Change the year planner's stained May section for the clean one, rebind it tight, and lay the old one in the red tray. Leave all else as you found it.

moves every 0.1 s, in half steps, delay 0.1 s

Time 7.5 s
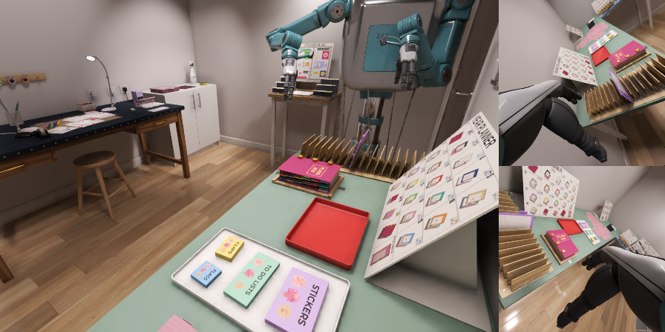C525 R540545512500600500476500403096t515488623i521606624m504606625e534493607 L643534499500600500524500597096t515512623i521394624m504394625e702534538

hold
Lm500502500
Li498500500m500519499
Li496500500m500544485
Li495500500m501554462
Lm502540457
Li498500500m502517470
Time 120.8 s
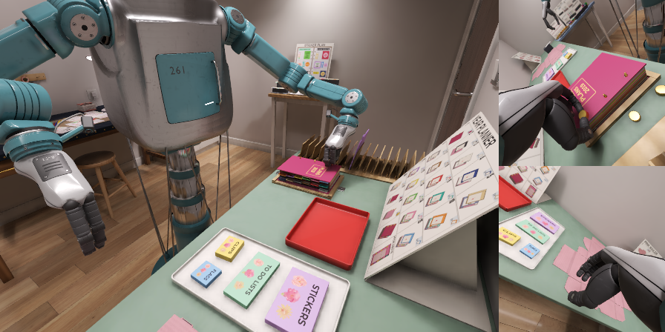C525 R435564327500600500573500431033t515523624i521571625m504571625e350516370 L567592441501600501544499590004t517468606i519440608m506456567e541530517

L499502502499390502500e454524574
L497500501498394499500m500500497e431552547
L497500501498394499500e421566522
L497502501498390499500
L497500501498386499500t502492495m500499499
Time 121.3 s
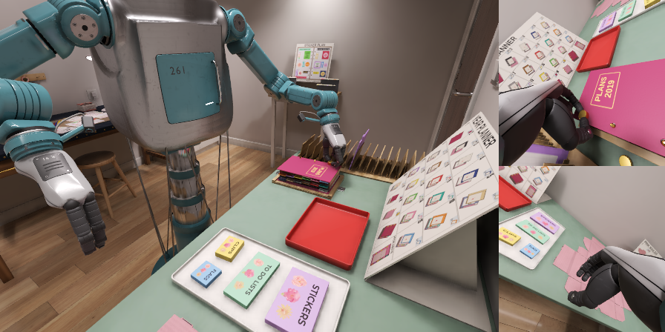C525 R435564327500600500573500431033t515523624i521571625m504571625e350516370 L567592442499600501450499587004t517468606i519440608m506456564e525542527

L497500501498384499500
L498500499501384498500
L498500499501384498500
L498500499501392498500t501494497i501508497e449528392
L499500497501432498500t500498499i500503499
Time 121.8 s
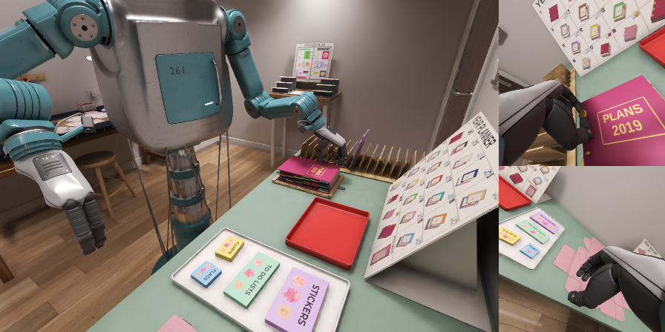C525 R435564327500600500573500431033t515523624i521571625m504571625e350516370 L567592443499600500401499511005t517468606i519440608m506455563e508554511

L501500498501484498500t500501500i500499500
L503500499500544500500t500502500e523490546
L504502497502590501500t500502500i500498499
L504502497500610500500t500503500i500498499
L501500498499614502500t500505500i499494500m500501502
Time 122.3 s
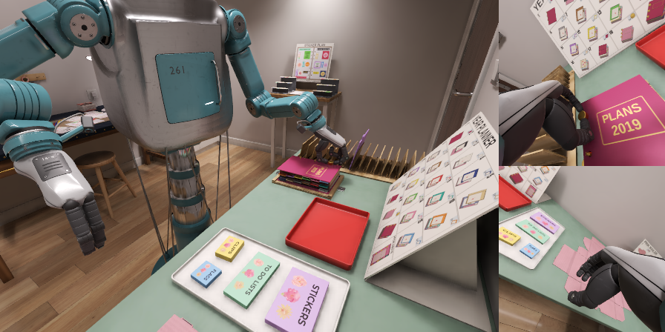C525 R435564327500600500573500431033t515523624i521571625m504571625e350516370 L567592442500600501410500544009t517471607i518438608m506455563e512551517

L501500498499616502500t500507501i499493500m500501506
L501500498499614502500t500504500i499495500m500502507
L503498499499608502500t500500499m500501507
L503498499496602503500m500500505
L503498499496600503500t500499500m500499504
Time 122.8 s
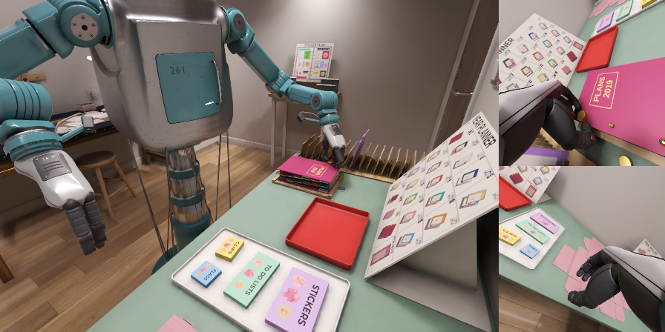C525 R435564327500600500573500431033t515523624i521571625m504571625e350516370 L567592441500600502488498599016t517475606i517431608m506457572e533534527

L501498498497602501500
L499498497499606502500t501495500i501505500
L497498496499610502500
L497498496499612502500i500505500
L497498496500614500500t500498500i500505500
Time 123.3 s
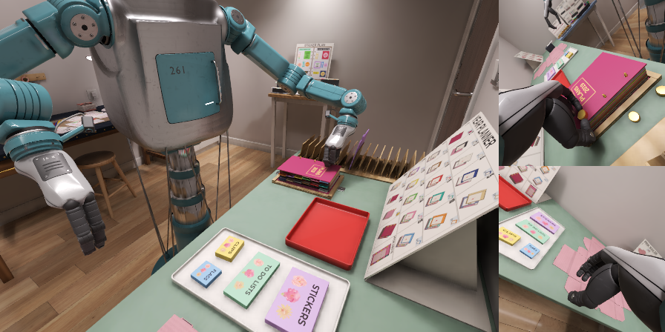C525 R435564327500600500573500431033t515523624i521571625m504571625e350516370 L567592441500600500575500566010t518471606i518436608m506456574e543529506

L496500498502614501500i501505500
L496500498502614501500t500498500i501505500
L497498501503590499500i500500499
L501496503503546499500t500498499i500503498m500500499
L501498503503488499500t500495497i501507496m500500497
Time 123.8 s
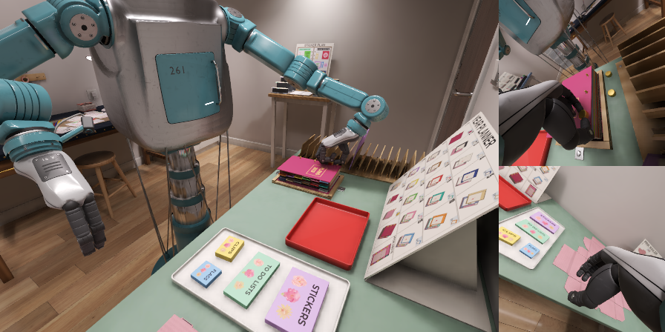C525 R435564326500600500573500431033t515523624i521571625m504571625e350516370 L566592441500600499600500491007t518469607i518439608m506456574e544522482

L502500501503432499500t501492496i502510495
L504500502500398500500m500500497
L504500502500384500500t501491496i502510496m500500497e494536630
L504500502500382500500m500500497
L503500504500384500500m500500497
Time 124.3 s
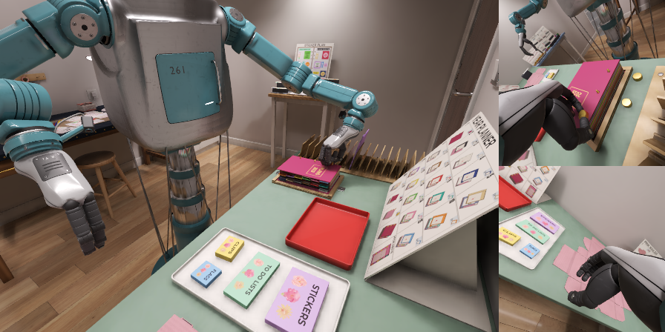C525 R435564327500600500573500431033t515523624i521571625m504571625e350516370 L567592441500600501574499567005t517468606i519440608m507456569e543529506

L503500504499386502500m500500497
L501500503499390502500
L500500504498394499500m500500497e462516575
L498500504498396499500
L497500501498398499500
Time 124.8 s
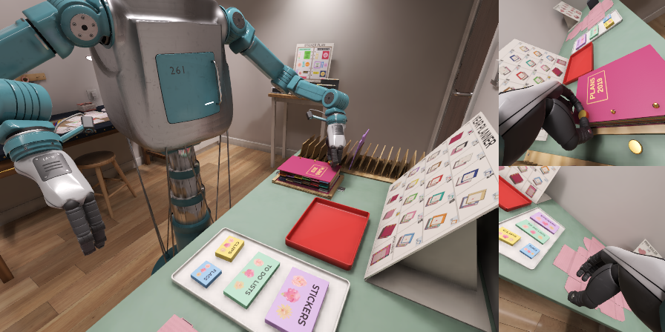C525 R435564326500600500573500431033t515523624i521571625m504571625e350516370 L567592442500600502485498599004t517467606i519440608m507456565e534533528

L496500500498394499500m500499498e434556500
L498500499498388499500
L498500499498384499500
L498500499498382499500
L498500499499382497500
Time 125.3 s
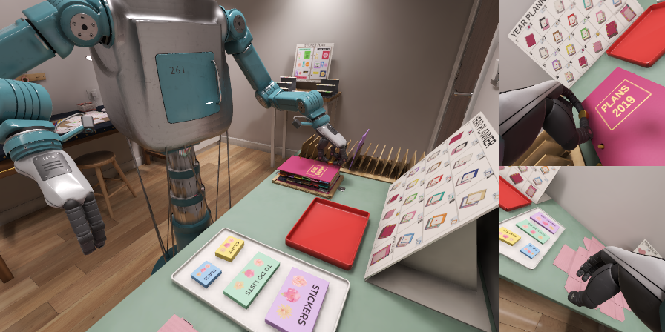C525 R435564327500600500573500431033t515523624i521571625m504571625e350516370 L567592442499600501414499551005t517467606i519440608m507455563e519546523

L498500499501390498500t502494497i501508496
L499498497501432498500t500498499i500503499
L502498496501484498500t500501500i500499500
L504500497500544500500t500502500i500499500e524490547
L504500497500590500500t500502500i500498500
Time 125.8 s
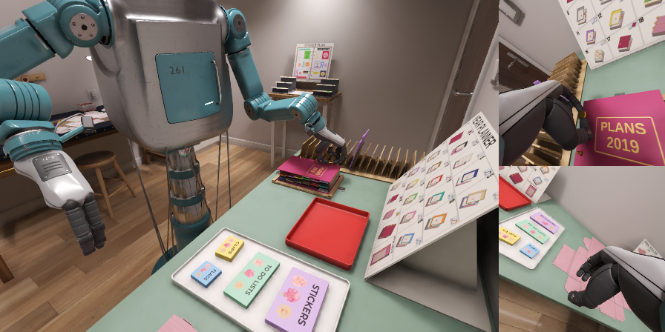C525 R435564326500600500573500431033t515523624i521571625m504571625e350516370 L567592442500600500400500498006t516469607i519439609m507455563e507555505

L503500499500610500500t500502500i500498500
L503500499497614501500t500506501i500494500m500500502
L501500498496614503500t500508500i499493499m500501506
L501498498496612503500t500505499i499495499m500502507
L501496498497606501500t500500499m500501507
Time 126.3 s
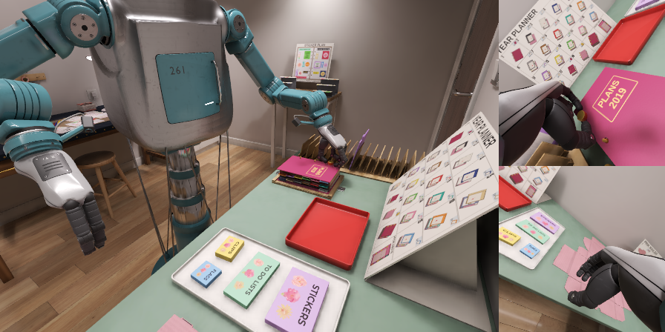C525 R435564327500600500573500431033t515523624i521571625m504571625e350516370 L567592442500600501453499588018t517477607i518432608m507457568e528539529

L503496499497598501500m500500505
L503498499499596502500m500499504
L504498497499600502500t500499500
L500498496496604503500
L497498496497610501500
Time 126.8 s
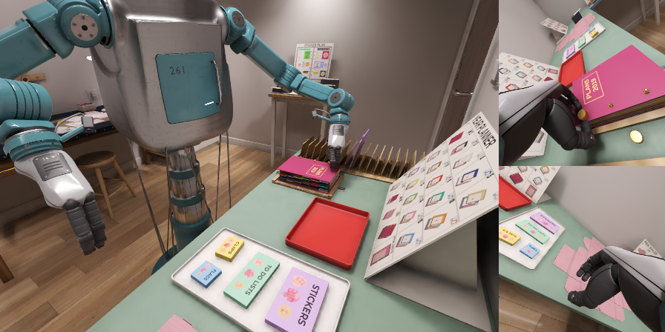C525 R435564327500600500573500431033t515523624i521571625m504571625e350516370 L567592441500600501541499591017t517475606i518431608m507456574e540530518

L497498496499614502500t501495500i500505500
L497498496502614501500
L496500498502614501500i500505500
L497500501501614498500t500498500i500505500
L498496499501592498500i501505500
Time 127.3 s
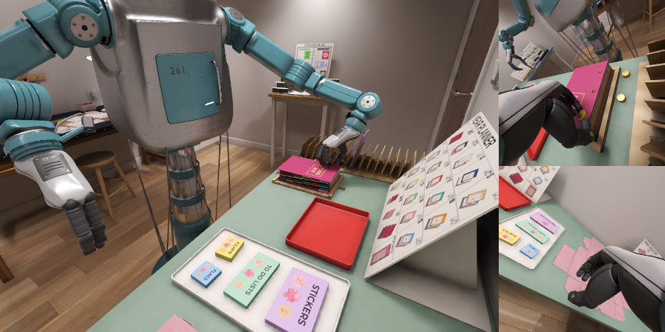C525 R435564326500600500573500431033t515523624i521571625m504571625e350516370 L566592441500600499599501512009t518470606i518437608m507456574e545523487

L500498500503550499500t500498500i501505500
Lt500497500i500500499
Lt500498500i500501499
Lt501498498i501505497m500500499
L500500500500478500500t501495497i502509496m500500497
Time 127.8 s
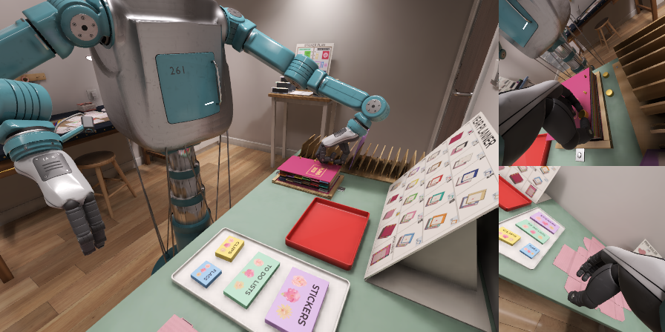C525 R435564326500600500573500431033t515523624i521571625m504571625e350516370 L566592441500600500599500490006t517468606i518439608m507456574e544521480

L500500500500436500500t501493496i502511495
L503500504500400500500m500500497e506532613
L503500504500386500500t501491496m500500497
L503500504500384500500m500500497
L500500504499384502500m500500497
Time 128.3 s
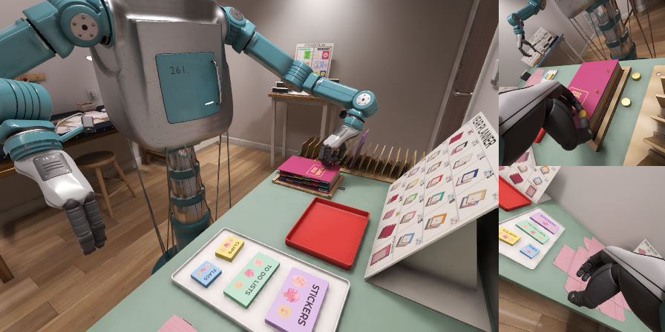C525 R435564327500600500573500431033t515523624i521571625m504571625e350516370 L567592441501600501576499566005t517468606i518440608m507456569e544528506

L500500504499384502500i502510496m500500497
L498502504500386500500
L497502501498390499500m500500497e452526575
L496500500496394500500e430552545
L495500502497394501500e422564521
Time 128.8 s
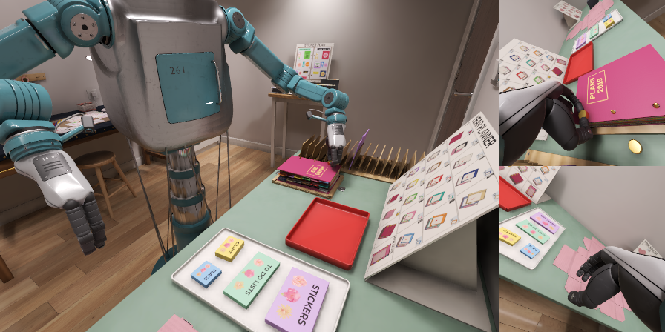C525 R435564327500600500573500431033t515523624i521571625m504571625e350516370 L567592442500600501485499599004t517467606i519440608m507456564e532535528

L496502500500390500500i501510495m500499498
L497500501498386499500
L497500501499384497500
L498500499501384498500
L498500499501382498500
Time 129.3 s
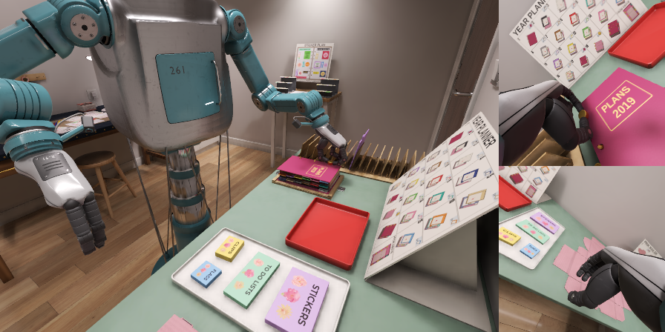C525 R435564327500600500573500431033t515523624i521571625m504571625e350516370 L567592442499600500408499539005t517467606i519440608m507455562e511552517

L496500498501394498500t502494497i501507496e452528396
L498500499501438498500t500498499i500502499
L501500498500492500500t500501500i500499500
L503500499500550500500t500502500i500499500
L504500497500592500500t500503500i500498500e544474594
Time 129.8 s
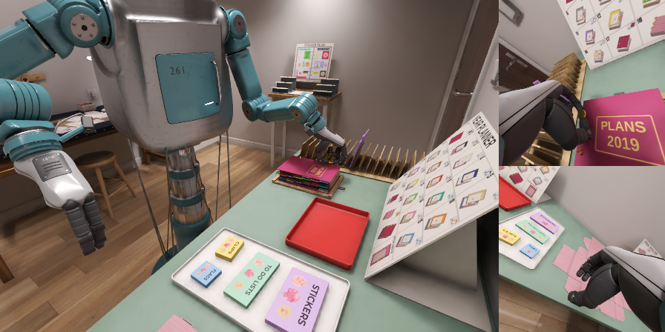C525 R435564326500600500573500431033t515523624i521571625m504571625e350516370 L567592442499600500400499508007t516469606i519439609m507455562e507555507

L504500497498610499500t500503500i500498500
L503500499497614501500t500506500i499493499m500501502
L499500497499614502500t500507500m500501507
L499498497499612502500t500503500m500502507
L502498501497606501500i499499500m500501507
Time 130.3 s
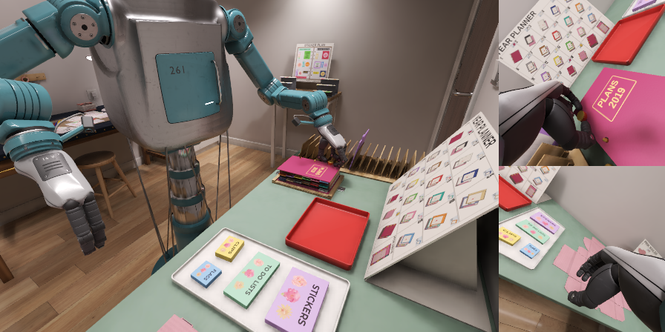C525 R435564327500600500573500431033t515523624i521571625m504571625e350516370 L566592441500600502454498589017t516476606i518432608m507456568e526540528

L504498500496602503500m500500505
L503498499498600504500
L502496496497602501500i500501500m500500502
L500496496497606501500t501495500i501505500
L499498497499610502500
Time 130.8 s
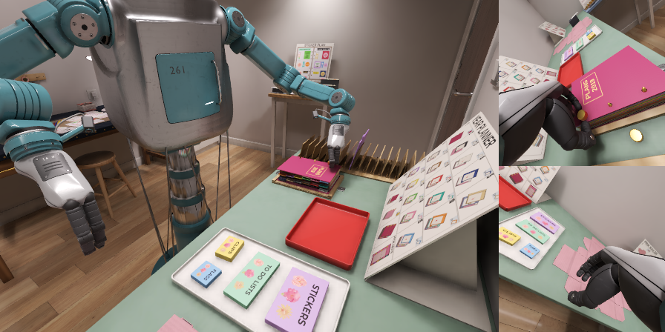C525 R435564327500600500573500431033t515523624i521571625m504571625e350516370 L567592441500600501535499594016t517475606i517432608m507457573e538531522

L497498496499614502500i501505500
L497498496500614500500t500498500i500505500
L496498498502614501500t500498500i500505500
L496500500503614499500t500498500i500503500
L497498501503584499500t500499500i500501500
